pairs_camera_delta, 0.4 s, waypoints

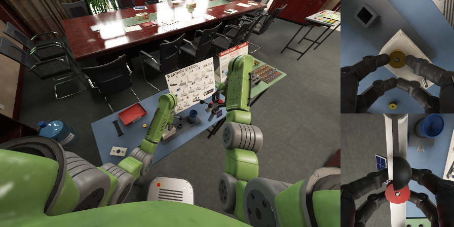R 299 -63 691, 0 56 83, -55 -69 47, 16, tips 18 -16 145, 18 17 145, -18 17 145, -18 -16 145. L -11 82 779, 0 56 83, -23 81 -54, 20, tips 18 18 146, 18 -18 146, -18 -6 142, -18 5 142. Base. Camera 809, 0 -56 -83

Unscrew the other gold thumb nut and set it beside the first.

R: position x=+0 y=-1 z=-1 rotation rx=+0.0 ry=+0.1 rz=+0.0 grip=-15 thumb thumb_x=+0 thumb_y=+38 thumb_z=-25 index index_x=+0 index_y=-53 index_z=-48 middle middle_x=+0 middle_y=-52 middle_z=-44 ring ring_x=+1 ring_y=+51 ring_z=-42 | L: position x=-1 y=+5 z=-4 rotation rx=-0.5 ry=-11.9 rz=-17.2 grip=+4 thumb thumb_x=+0 thumb_y=+3 thumb_z=+1 index index_x=+0 index_y=-3 index_z=+0 middle middle_x=+0 middle_y=-3 middle_z=+0 ring ring_x=+0 ring_y=+3 ring_z=+0 | base forward=+0 left=+0 turn_left=+0.0
